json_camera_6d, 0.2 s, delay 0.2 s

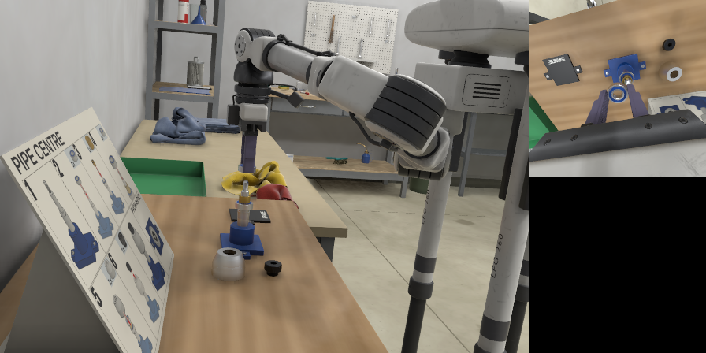R -34 -24 1077, -8 97 23, 15 24 -96, 34. Base. Camera 386, 8 -97 -23
{"arm": {"position": [-0.034, -0.024, 1.077], "rotation": [0.986, 0.040, 0.159, 0.145, 0.239, -0.960], "gripper": 0.034}, "base": [0.000, 0.000, 0.000]}

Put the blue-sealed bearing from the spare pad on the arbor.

{"arm": {"position": [-0.034, -0.017, 1.056], "rotation": [0.986, 0.040, 0.160, 0.146, 0.233, -0.961], "gripper": 0.000}, "base": [0.000, 0.000, 0.000]}
